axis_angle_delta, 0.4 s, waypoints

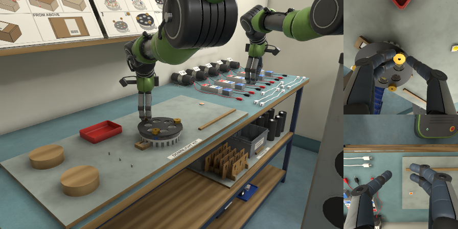R 298 -423 156, 0 0 -100, -8 100 0, 36, tips 0 -27 146, 12 26 147, -12 26 147. L 484 -8 80, -1 1 -100, 60 -80 -2, 21, tips 0 20 145, 12 -18 147, -12 -18 146. Base. Camera -129 582 425, 60 -71 -38, -76 -65 0

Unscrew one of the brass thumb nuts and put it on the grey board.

right position: 0.0 0.0 0.0; rotation: 0.06 -1.00 0.00 0.1; gripper: 3.6; thumb: 0.0 0.0 0.0; index: 0.0 0.0 0.0; middle: 0.0 0.0 0.0
left position: -0.2 -0.1 0.0; rotation: 0.00 0.00 -1.00 20.6; gripper: 2.0; thumb: 0.0 -0.1 0.0; index: 0.0 0.1 0.0; middle: 0.0 0.1 0.0
base: 0.0 0.0 0.0
